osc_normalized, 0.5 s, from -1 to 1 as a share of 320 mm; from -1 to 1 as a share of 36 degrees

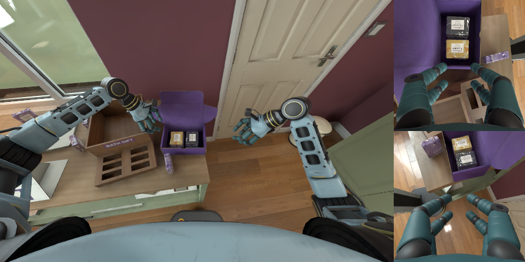R 434 -177 1013, 11 54 -84, 98 -21 -1, 26, tips 19 -21 131, 19 21 131, -19 21 131, -19 -21 131. L 500 191 998, 1 -38 -92, -100 -2 0, 41, tips 19 27 131, 19 -30 131, -19 -31 131, -19 30 131. Base. Head 0 54. Camera 126 0 1477, 58 0 -82, 0 -100 0

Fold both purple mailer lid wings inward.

[0.306, 0.145, 0.073, 0.028, 0.003, 0.228, 0.54, 0.000, 0.000, 0.000, 0.000, 0.000, 0.000, 0.000, 0.000, 0.000, 0.000, 0.000, 0.000, 0.150, 0.138, 0.110, -0.242, 0.000, 0.002, 0.54, 0.000, -0.001, 0.000, 0.000, 0.008, 0.000, 0.000, 0.012, 0.000, 0.000, -0.012, 0.000, 0.000, 0.000, 0.000, 0.000, 0.000]
